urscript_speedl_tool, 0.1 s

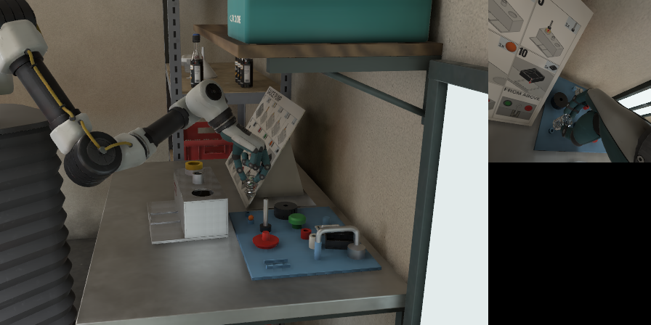R 15 403 1222, 0 100 0, 99 0 -16, 20, tips 15 31 124, 24 66 125, 6 64 125, -10 40 60, -21 39 54. Base. Camera 517, 0 29 96, 100 0 0

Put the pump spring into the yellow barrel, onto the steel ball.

speedl(in_tool([0.061, -0.158, -0.138, 0.03, 0.01, -0.64]), a=5)
rq_move(243)
set_thumb([0.001, 0.010, 0.000])
set_index([0.000, 0.000, 0.000])
set_middle([0.000, 0.000, 0.000])
set_ring([0.000, 0.000, 0.000])
set_little([-0.003, 0.010, -0.014])
set_base([0.000, 0.000, 0.00])
